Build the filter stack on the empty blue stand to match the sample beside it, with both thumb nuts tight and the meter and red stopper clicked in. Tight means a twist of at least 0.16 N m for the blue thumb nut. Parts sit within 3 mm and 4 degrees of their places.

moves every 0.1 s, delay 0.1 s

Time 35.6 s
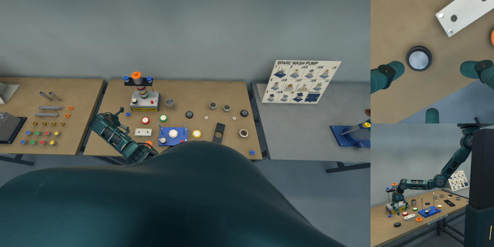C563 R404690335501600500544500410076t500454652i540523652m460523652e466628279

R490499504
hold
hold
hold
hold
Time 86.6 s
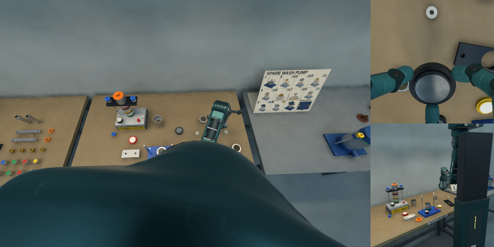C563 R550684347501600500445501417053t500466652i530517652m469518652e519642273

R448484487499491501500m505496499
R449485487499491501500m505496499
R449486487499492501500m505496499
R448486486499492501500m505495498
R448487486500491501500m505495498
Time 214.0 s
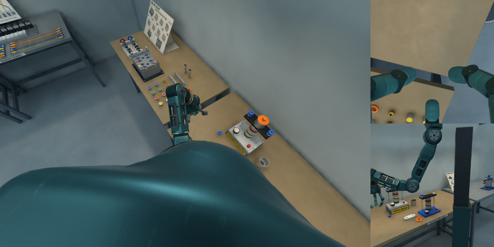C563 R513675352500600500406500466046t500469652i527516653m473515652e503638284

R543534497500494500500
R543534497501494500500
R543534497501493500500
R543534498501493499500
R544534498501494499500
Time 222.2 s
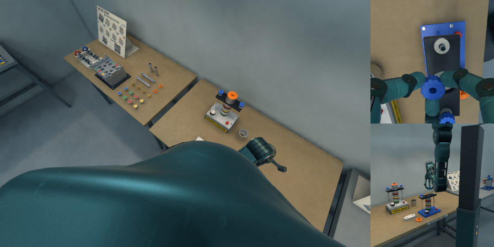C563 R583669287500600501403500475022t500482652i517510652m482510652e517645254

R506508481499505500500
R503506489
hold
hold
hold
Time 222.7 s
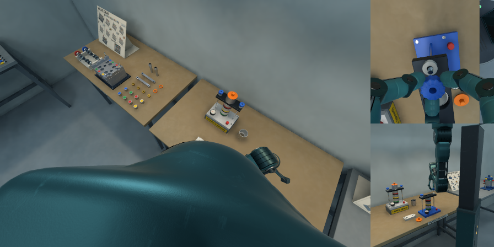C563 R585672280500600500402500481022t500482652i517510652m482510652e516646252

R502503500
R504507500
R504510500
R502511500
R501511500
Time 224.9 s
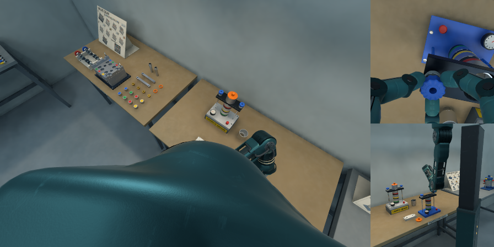C563 R587679280501600500444501583024t500481652i518510652m482511652e525644260

Rt500498500i501501500m499501500
R500500501t500498500i501501500m498501500
Rt500494500i505503500m495503500
R500500500t500488500i510506500m490506501
Ri509505500m492505501
hold
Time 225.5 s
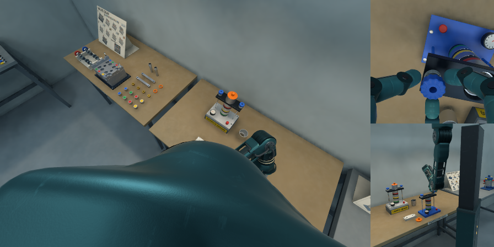C563 R587679280501600500444501583037t500473652i523514653m477513652e525644259

Ri502501500
hold
R500500500500496501500
R500500500500478501500
R500500500501458500500
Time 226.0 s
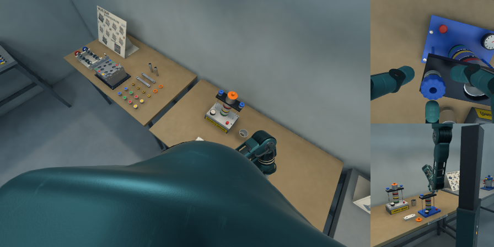C563 R587679280500600500442500582050t500467652i529517653m472516653e525644259

R500500500501448500500
R498499500500449499500
R491499500500462499500
R484499500501475499500
R487500492501481500500
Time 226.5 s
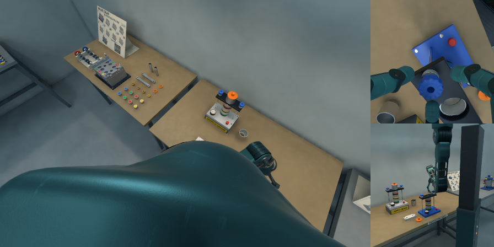C563 R585679280500600499401500513050t500467652i529517653m472516653e515646252

R491501484500482500500
R488501484500485500500t500504500
R482501489500489500500t500505499
R480501500t500507499
R482501512t500510498
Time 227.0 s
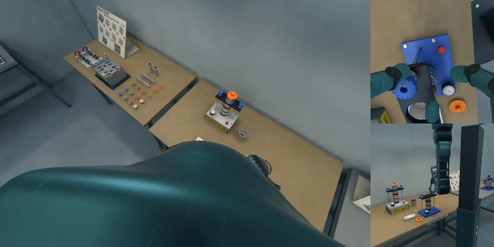C563 R578679274501600500402501483054t500460654i529517653m472516653e504646246

R488501523501499501500t500510498
R497501529
R510502523
R519502513t500495501
R521501499t500494502
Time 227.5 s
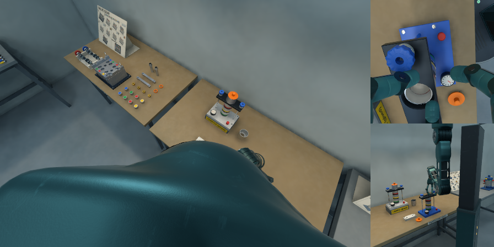C563 R576679282501600500402501481045t500474651i529517653m472516653e507646246

R517500487t500494502
R509499481t500494501
R501500479t500498500
R492500481
R486501486t500503499
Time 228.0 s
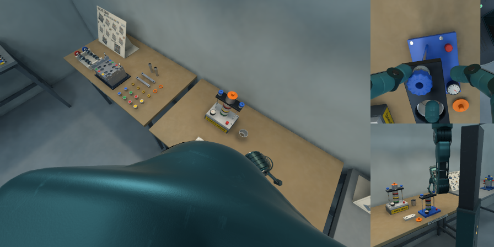C563 R582679277501600500402501481052t500463653i529517653m472516653e509646248

R482501496t500506499
R480501506t500507499
R483501516t500509498
R490501525t500510498
R500501531
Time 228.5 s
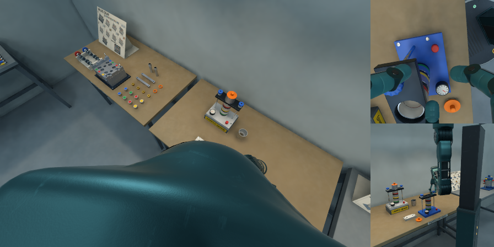C563 R575680276501600499401501483051t500465653i529517653m472516653e501646247

R511501526t500497501
R519502511t500493502
R522501495t500493502
R516500485
R507499479t500495501
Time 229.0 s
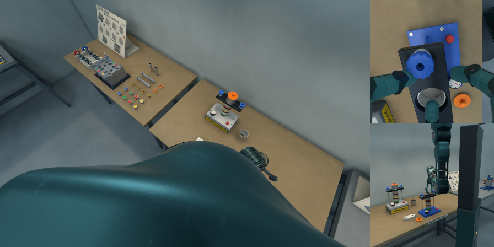C563 R580680282500600500402500481047t500470651i529517653m472516653e509646247

R496500479
R490500483
R484501492t500503500
R480501500t500505500
R482501509t500507499
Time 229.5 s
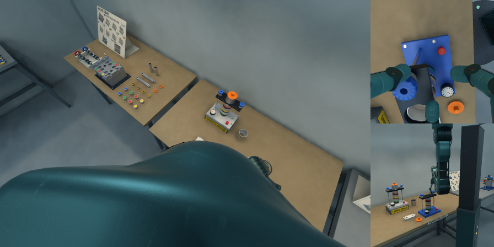C563 R579680274501600500402501481053t500461653i529517653m472516653e505646247

R485501519t500509498
R493501527t500507498
R503500533t500504499
R515501522t500496501
R522502507t500493502
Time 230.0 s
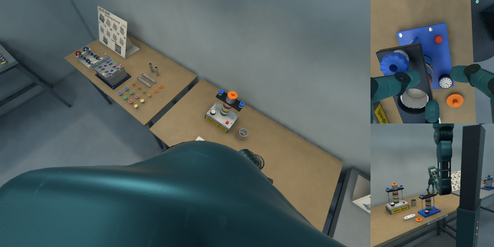C563 R575680282501600500402501482044t500475650i529517653m472516653e506646247

R521501491t500492502
R514499483t500494502
R505499485t500495501
hold
R497500501t500501500
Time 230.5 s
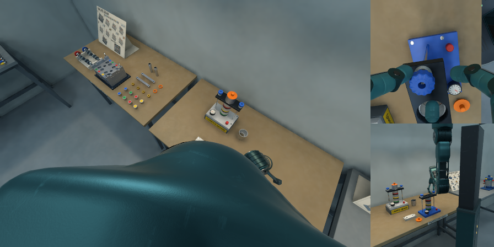C563 R582680279500600500402500481051t500464653i529517653m472516653e509646249

hold
R500501500t500504499
R498500493t500505499
R495500485t500505499
R487500485t500506499
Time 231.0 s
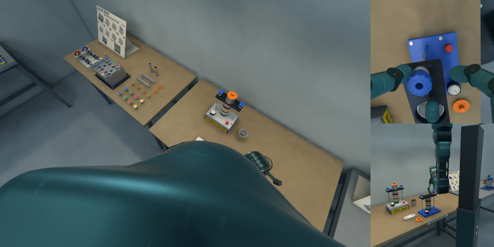C563 R582680278501600500402501481052t500463653i529517653m472516653e508646248

R481500492t500507498
R480500503t500508498
R482500515t500509498
R490500524
R499501527t500499500
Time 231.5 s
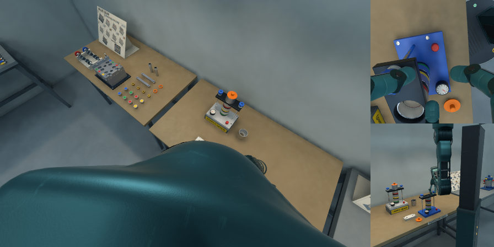C563 R575680276500600500402500483047t500471651i529517653m472516653e502646246

R503501525t500495501
R506500518t500493502
R515500509
R526499501t500497501
R527499489
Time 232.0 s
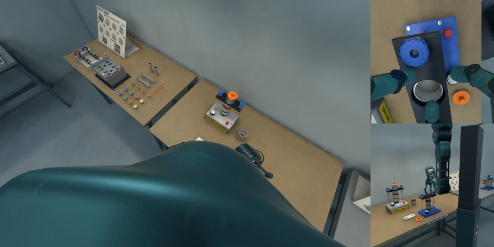C563 R577680285500600500402500481049t500468652i529517653m472516653e508646247

R522498482
R513499487
R505499495
hold
hold
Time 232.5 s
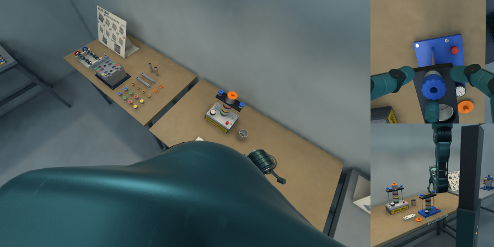C563 R587680280500600500402500481050t500467652i529517653m472516653e513646250

hold
hold
Rt500505500i495497500m505497500
hold
Rt500505500
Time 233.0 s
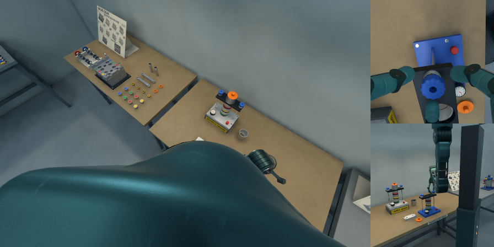C563 R587680280500600500402500481048t500468652i528516653m472516653e513646250

Rt500505500i495497500m505497500
Rt500505500i495497500m505497500
Rt500505500i495497500m505497500
Rt500505500i495497500m505497500
Rt500505500i495497500m505497500
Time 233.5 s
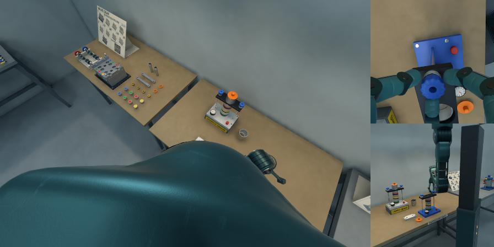C563 R587680280500600500402500481030t500476652i521512653m480512653e513646250

Rt500505500i499500500m501500500
Rt500503498i494497497m506497497
Rt500510495i485491492m515491492
Rt500517491i476486486m524486486
R500500500500509500500t500518490i475486484m525486484
R500500500500526500500t500518491
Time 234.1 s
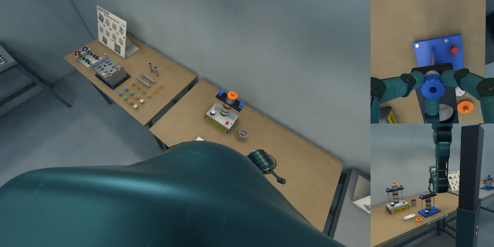C563 R586680280500600500402500481024t500480652i518510652m483510652e513646250

R500500500500537500500i476486485
R500499500500541500500
R500499500500541500500
R500499501500541500500
R500499501500532500500
